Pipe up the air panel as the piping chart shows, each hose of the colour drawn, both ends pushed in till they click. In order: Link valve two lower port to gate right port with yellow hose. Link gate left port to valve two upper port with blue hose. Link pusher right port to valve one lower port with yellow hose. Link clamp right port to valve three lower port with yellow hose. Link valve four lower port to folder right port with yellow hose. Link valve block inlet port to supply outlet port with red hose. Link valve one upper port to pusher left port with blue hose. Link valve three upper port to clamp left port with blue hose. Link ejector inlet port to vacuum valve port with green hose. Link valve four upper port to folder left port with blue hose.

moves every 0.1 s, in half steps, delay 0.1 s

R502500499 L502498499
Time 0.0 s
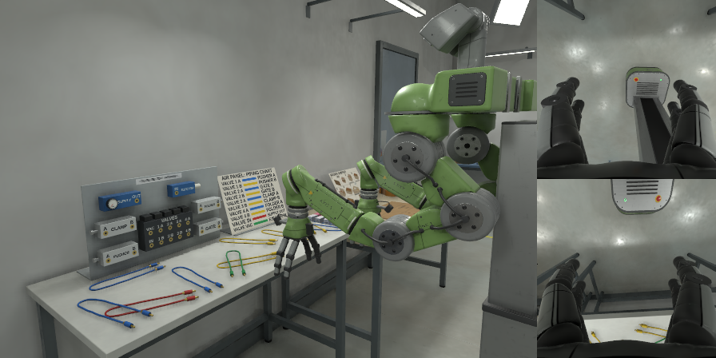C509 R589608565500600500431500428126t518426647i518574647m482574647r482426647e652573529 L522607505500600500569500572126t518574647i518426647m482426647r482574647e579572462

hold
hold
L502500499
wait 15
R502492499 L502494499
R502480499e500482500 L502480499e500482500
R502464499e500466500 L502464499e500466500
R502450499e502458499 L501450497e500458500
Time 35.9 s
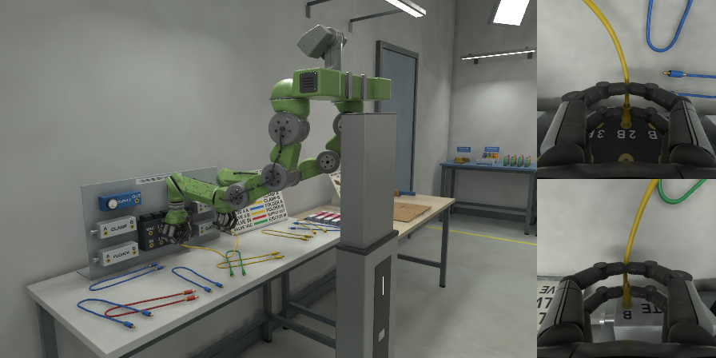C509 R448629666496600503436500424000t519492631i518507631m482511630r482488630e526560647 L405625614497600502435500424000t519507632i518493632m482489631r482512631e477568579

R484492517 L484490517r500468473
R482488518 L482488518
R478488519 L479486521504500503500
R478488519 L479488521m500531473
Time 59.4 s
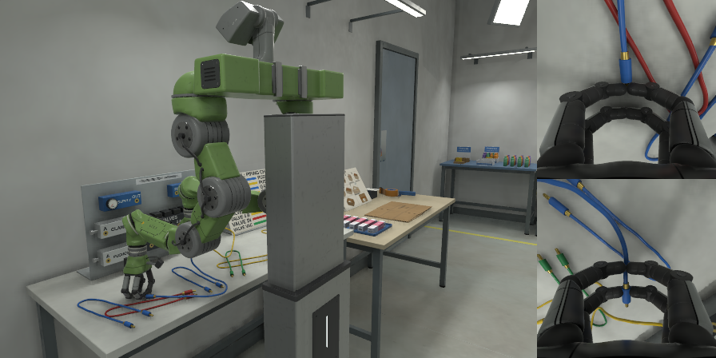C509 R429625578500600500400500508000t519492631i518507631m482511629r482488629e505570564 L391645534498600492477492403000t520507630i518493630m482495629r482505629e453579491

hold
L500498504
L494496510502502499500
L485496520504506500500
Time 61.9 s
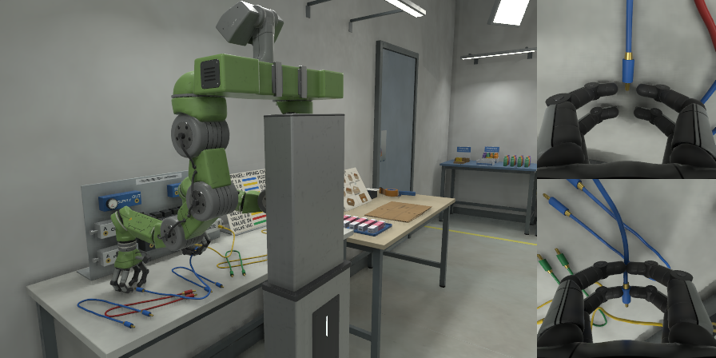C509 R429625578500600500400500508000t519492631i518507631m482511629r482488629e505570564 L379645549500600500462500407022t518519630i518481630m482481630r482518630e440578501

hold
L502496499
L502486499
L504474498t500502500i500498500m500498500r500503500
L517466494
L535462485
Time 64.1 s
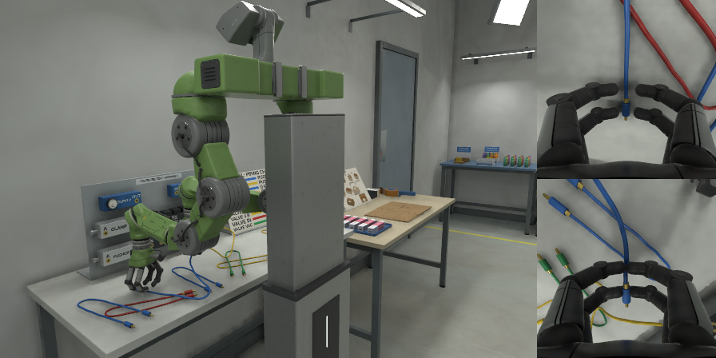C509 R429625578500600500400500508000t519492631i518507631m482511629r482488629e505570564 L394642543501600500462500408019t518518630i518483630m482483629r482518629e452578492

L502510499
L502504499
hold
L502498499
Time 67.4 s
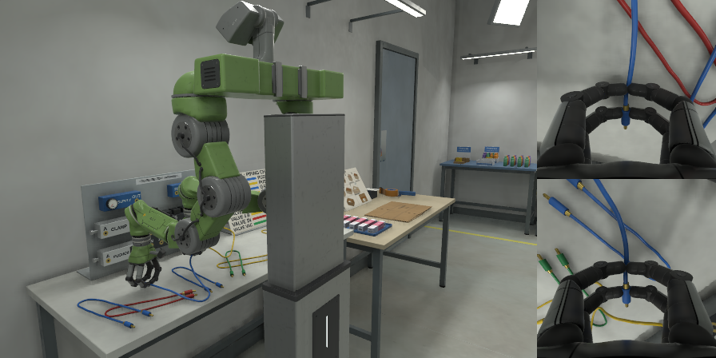C509 R429624578500600500400500508000t519492631i518507631m482511629r482488629e505570564 L394637543501600500462500408000t519508631i518493630m482489629r482511629e452577492

hold
hold
R503480512500492500500 L503476505
R507460523500484500500 L506450513500502500500
R506454526500480500500e493494508 L508422521500506500500
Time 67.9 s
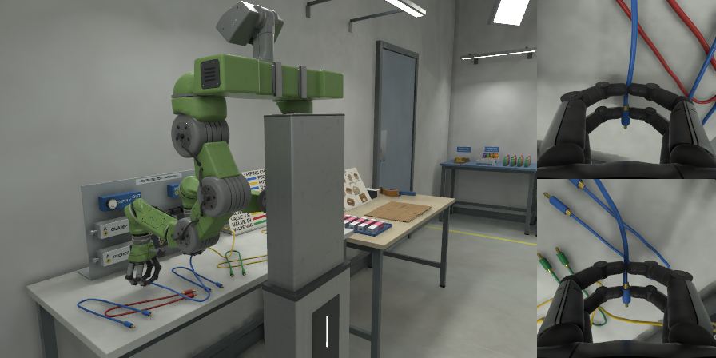C509 R430623579500600500400500506000t519492631i518507631m482511629r482488629e505569564 L394636543501600500462500408000t519508630i518493630m482489629r482511629e452576492

R506460526500480500500 L511410528500508500500
R506470535500478500500 L515416544500508500500
R510480548500474500500 L519432562500510500500
R513482567500462500500 L522450583500514500500
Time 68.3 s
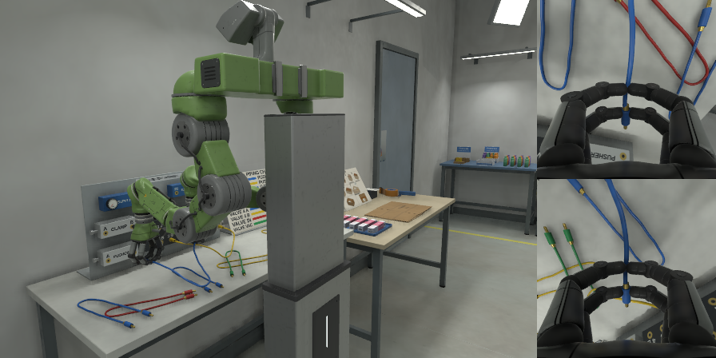C509 R431615585500600500400500491000t520492631i518507631m482511629r482488629e504568566 L396619549500600500457500410000t519508630i518493630m482489629r482511629e450570495

R516478583500452500500 L528468595499516498500
R519476593502448499500 L530474603499518498500
R518476596502446499500 L530476603500518500500
R517476594502446499500 L531476601503518501500
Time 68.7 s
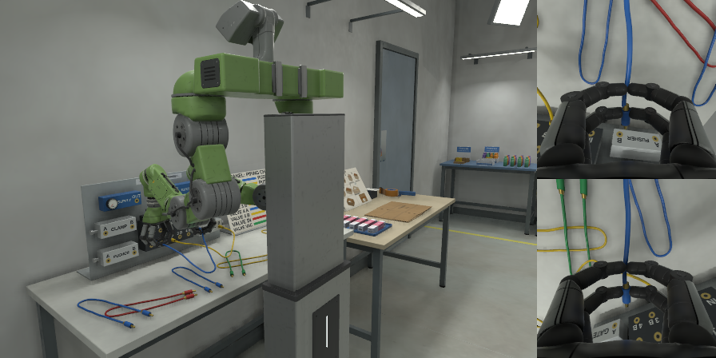C509 R434610604500600500411500455000t520492631i518508631m482511629r482488629e500567573 L402610572500600499446499416000t519508630i518493630m482489629r482511629e443562511

R519476589502448499500e481484538 L531476596503518501500
R515480573502456499500e485480534 L525478579503514501500
R512484552502468499500i500469472 L519482557502510499500
R507490528502484499500 L510492531
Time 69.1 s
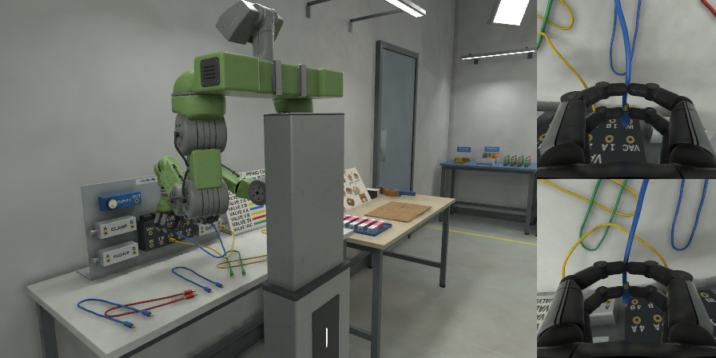C509 R436606622500600499432500427000t520492631i518508631m482511629r482488629e497564580 L407606591500600499437499422000t519508630i518493630m482489629r482511629e441557524

R503494507503494501500 Le496520511
Re500502500 L501498497503500501500e497524504
hold
hold
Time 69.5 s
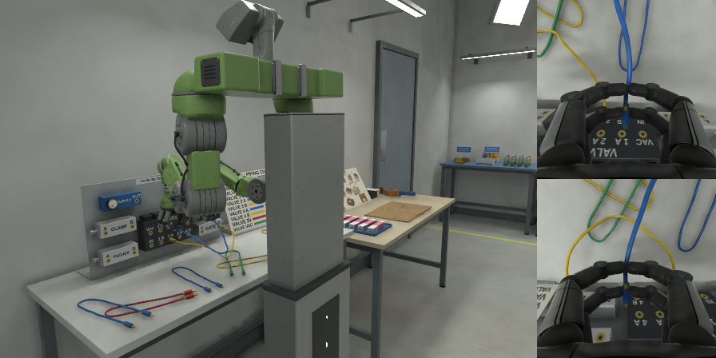C509 R437605625500600500435500424000t520492631i518508631m482511629r482488629e497564580 L408605593500600500436500423000t519508630i518493630m482489629r482511629e440559525

hold
hold
hold
hold
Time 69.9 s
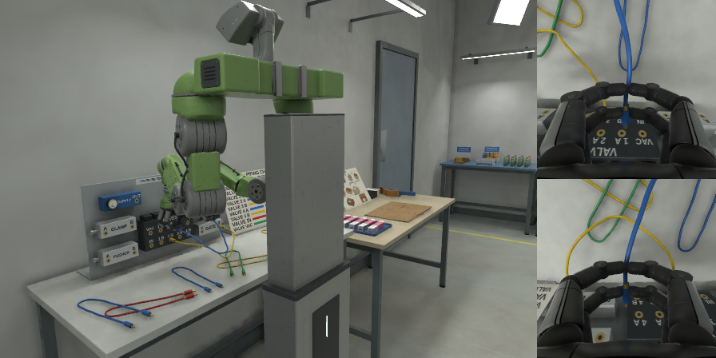C509 R437605625500600500435500424000t520492631i518508631m482511629r482488629e497564580 L408605593500600500436500423000t519508630i518493630m482489629r482511629e440559525

hold
R503512510 L506500513
R505526524 L509504533501502502500
R507546541 L515508557504502503500
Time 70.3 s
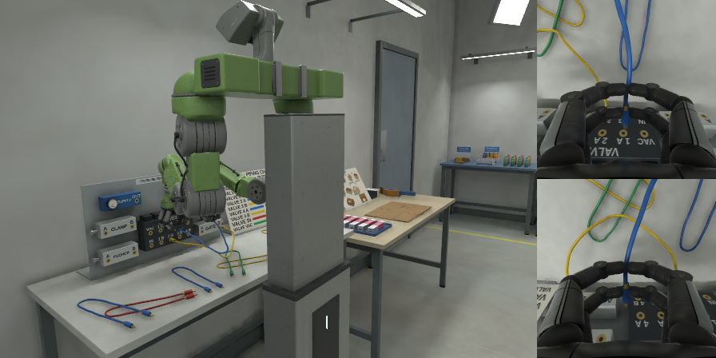C509 R437608627500600500435500424000t520492631i518508631m482511629r482488629e496565581 L409606597500600500435500424000t519508630i518493630m482489629r482511629e440559528

R508558554501500502500 L515512568
R507562556502500504500 L506520557504500503500
R503558547 L494526538
R493548532 L487530520
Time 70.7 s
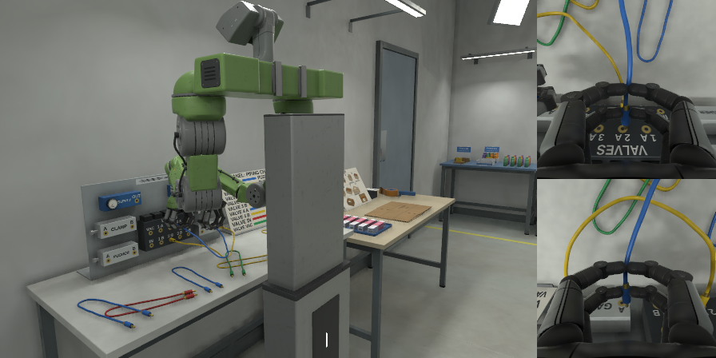C509 R438621639499600500435499424000t520492631i518508631m482511629r482488629e495570587 L410610609498600501435500424000t519508630i518493630m482489629r482511629e439557536

R485540519 L487526511
R485528510 L490516503
R489518505 L496504500
R496508502 L499500498
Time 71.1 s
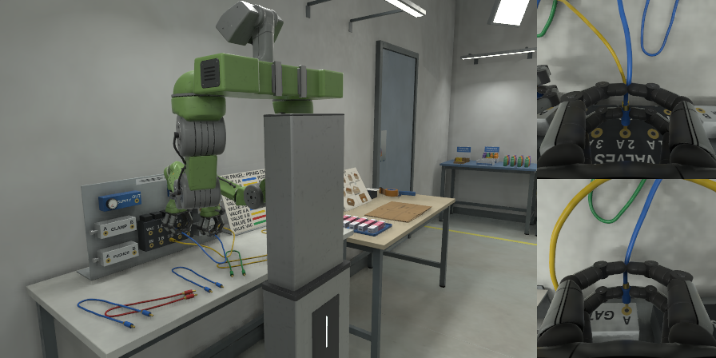C509 R435627642499600500435500424000t520492631i518508631m482511629r482488629e493571589 L407614611498600502435500424000t519508630i518493630m482489629r482511629e438558538

R499502498
hold
R501498497
hold
hold
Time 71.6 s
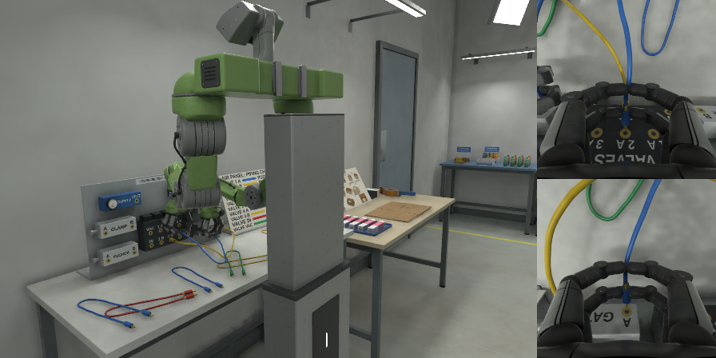C509 R435628643499600501435500424000t520492631i518508631m482511629r482488629e493572589 L407614611498600502435500424000t519508630i518493630m482489629r482511629e438558538

L500498496
R498496496
L500498496
L500498496
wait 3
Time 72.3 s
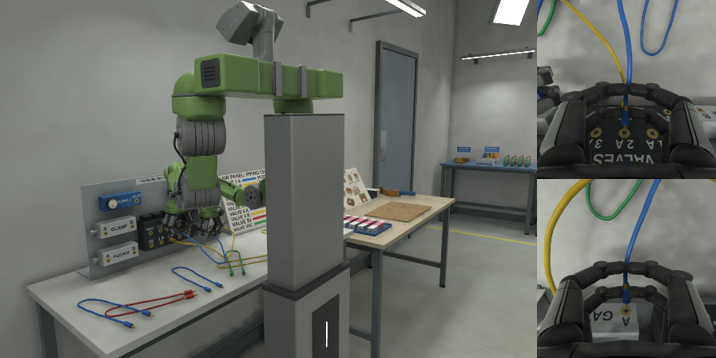C509 R435628642499600501435500424000t520492631i518508631m482511629r482488629e492571589 L407614611498600502435500424000t519508630i518493630m482489629r482511629e438558538

R495500504 L495498503
R491500509 L489498510
R487500511 L487498511
R489500510503500501500 L488498508
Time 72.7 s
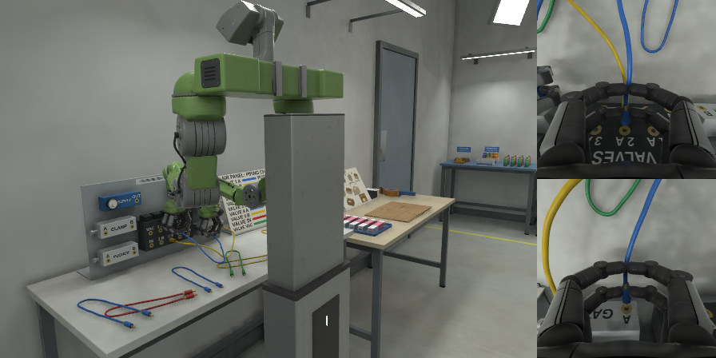C509 R433629644499600501435500424000t520492631i518508631m482511629r482488629e491571591 L405614613498600502435500424000t519508630i518493630m482489629r482511629e436557540

R492496506504500505500 L494496505501500502500
R496496502504500505500 L495496503504500503500
R493496503 L493496503
R489496505504500503500 L490496507
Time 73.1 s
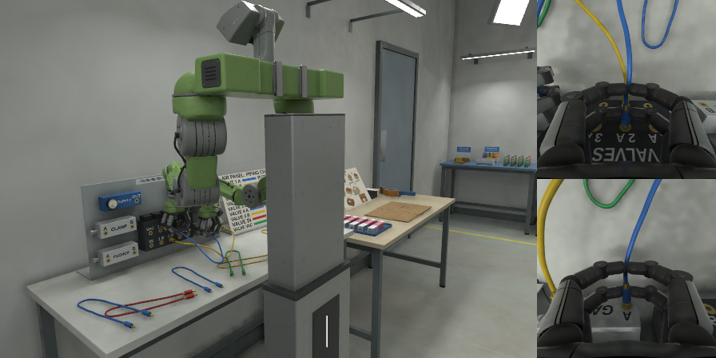C509 R432629645497600503435500424000t520492631i518508631m482511629r482488629e490571591 L405614613497600503435500424000t519508630i518493630m482489629r482511629e436557540

R485494510 L486494511
R482490513 L482494513
R479488517 L477490518
R476488519 L474488519
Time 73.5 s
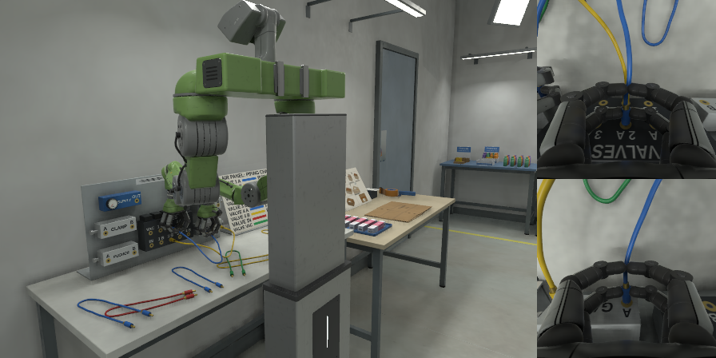C509 R431628646497600503435500424000t520492631i518508631m482511629r482488630e489570593 L403614615497600503435500424000t519508630i518493630m482489629r482511629e435555543

R476488519 L477492518
hold
Rr500529476
R485492510 L482492513
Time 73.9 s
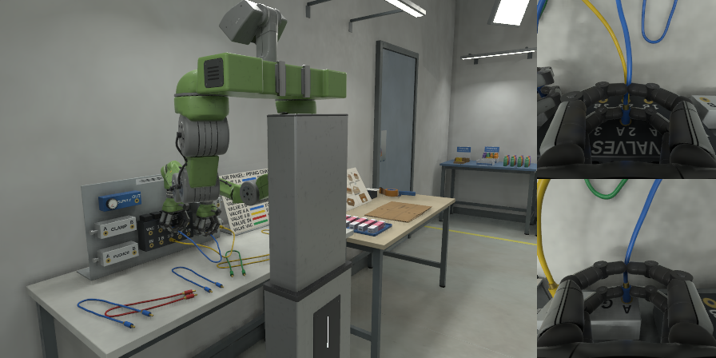C509 R430628647497600503435501424000t520492631i518508631m482511630r482488630e488569594 L403614615497600503435500424000t519508630i518493630m482489629r482511629e434554544

R491494504 L490496507
R497498499 L496500502
R499498498 L497500499
L496500500500500500500
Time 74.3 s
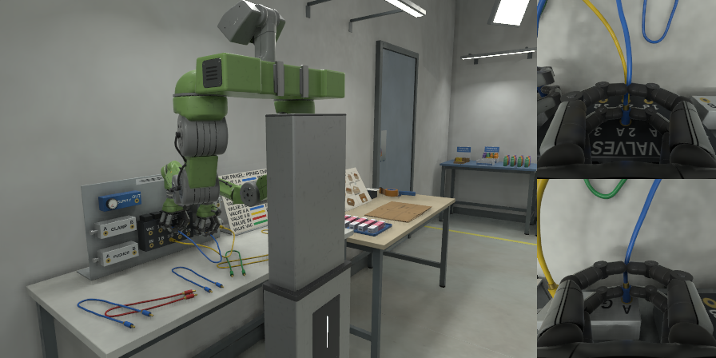C509 R430628647496600504435500424000t520492631i518508631m482511630r482488630e489570592 L403614615497600503435500424000t519508630i518493630m482488629r482511629e435555542

R497498499
hold
R497498499500500500500i500469473
R499498498t499515487i500477481m500478483r500523483 L496498500
Rt499503496i500493494m500492495r500509495
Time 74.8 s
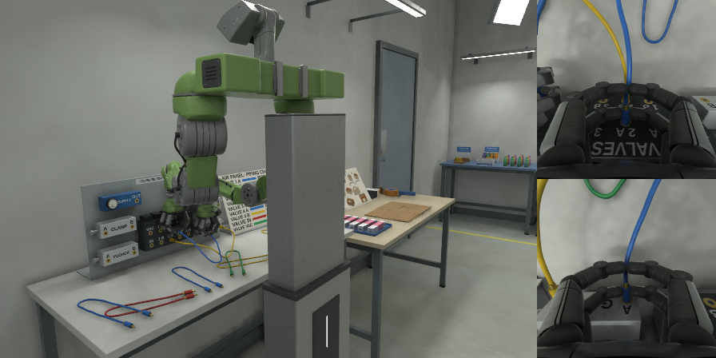C509 R430628647496600504435500424000t520492631i518508631m482511630r482488630e489570592 L403614615496600503435500424000t519508630i518493630m482488629r482511629e435555542

Rt499493499i500507499m500504500r500497500 L497498499
R501500497t499492500i500509500m500506501r500495501 Lt500480483i500529474m500528478
R501500497t499491501i500510500m500506501 Lt500485488i500522482m500522485r500479485
R503496496t500496501i500506501r500496501 Lt500498496i500505495m500508496r500493496
